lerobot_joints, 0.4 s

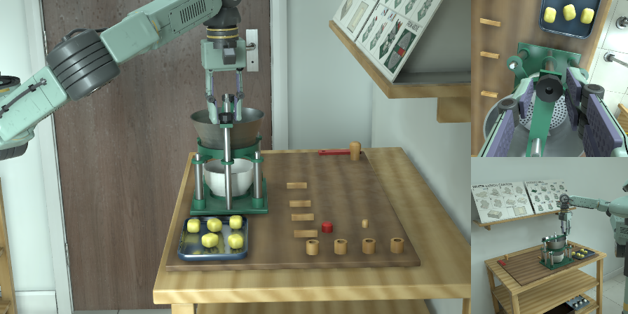R joints 47 116 -73 95 -62 103 135, 690 60 234, 0 0 -100, -98 -18 0, 37. Torso joints 618. Base. Camera 741 -1438 589, -2 96 -29, 100 1 -3
{"j1.pos": 47.0, "j2.pos": 116.1, "j3.pos": -72.9, "j4.pos": 95.4, "j5.pos": -61.7, "j6.pos": 102.7, "j7.pos": 135.2, "grip.pos": 31, "t1.pos": 617.7, "forward.pos": 0.0, "left.pos": 0.0, "turn_left.pos": 0.0}

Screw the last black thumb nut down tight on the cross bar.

{"j1.pos": 44.6, "j2.pos": 110.3, "j3.pos": -68.1, "j4.pos": 95.4, "j5.pos": -66.6, "j6.pos": 108.4, "j7.pos": 87.1, "grip.pos": 31, "t1.pos": 617.9, "forward.pos": 0.0, "left.pos": 0.0, "turn_left.pos": 0.0}
